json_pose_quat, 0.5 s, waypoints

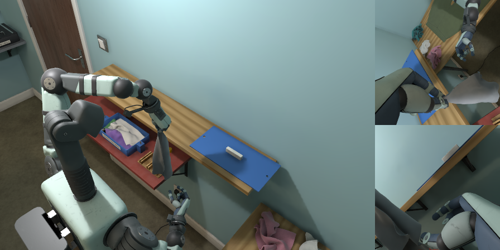R 376 -46 1068, 23 97 11, 97 -24 0, 16, tips 13 19 104, 13 59 105, 5 37 63, -9 34 56. L 414 77 1304, 15 34 -93, -22 93 30, 0, tips 10 -36 105, 14 -43 105, 5 -38 53, -8 -36 47. Base. Camera -102 -579 2116, 52 51 -69, 71 -71 1
{"right": {"position": [0.376, -0.046, 1.068], "rotation": [0.460, -0.526, -0.413, -0.584], "gripper": 0.016, "thumb": [0.013, 0.019, 0.104], "index": [0.013, 0.059, 0.105], "middle": [0.005, 0.037, 0.063], "ring": [-0.009, 0.034, 0.056]}, "left": {"position": [0.414, 0.077, 1.304], "rotation": [0.091, -0.095, 0.978, 0.163], "gripper": 0.000, "thumb": [0.010, -0.036, 0.105], "index": [0.014, -0.043, 0.105], "middle": [0.005, -0.038, 0.053], "ring": [-0.008, -0.036, 0.047]}, "base": [0.000, 0.000, 0.000]}

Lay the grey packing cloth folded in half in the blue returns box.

{"right": {"position": [0.375, 0.010, 1.083], "rotation": [0.427, -0.545, -0.384, -0.611], "thumb": [0.012, 0.019, 0.105], "middle": [0.004, 0.037, 0.062], "ring": [-0.009, 0.033, 0.056]}, "left": {"thumb": [0.014, -0.054, 0.098], "index": [0.018, -0.025, 0.097]}}
